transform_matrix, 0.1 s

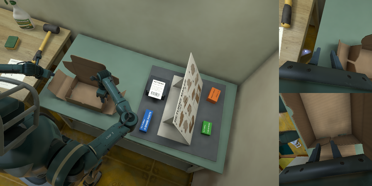R 454 -54 82, -21 -4 -98, 96 18 -22, 33. L 407 326 112, 43 9 -90, 20 -98 0, 33. Base. Camera 82 -461 1262, 40 18 -90, 51 -86 5
right matrix: -0.188 0.958 -0.214 0.454 0.982 0.183 -0.044 -0.054 -0.003 -0.219 -0.976 0.082; gripper: 0.033
left matrix: 0.880 0.197 0.432 0.407 0.175 -0.980 0.091 0.326 0.442 -0.005 -0.897 0.112; gripper: 0.033
base: 0.000 0.000 0.000

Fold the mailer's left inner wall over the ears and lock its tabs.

right matrix: -0.189 0.958 -0.216 0.453 0.982 0.183 -0.045 -0.055 -0.004 -0.220 -0.975 0.077
left matrix: 0.876 0.217 0.430 0.408 0.192 -0.976 0.101 0.297 0.442 -0.006 -0.897 0.121; gripper: 0.051
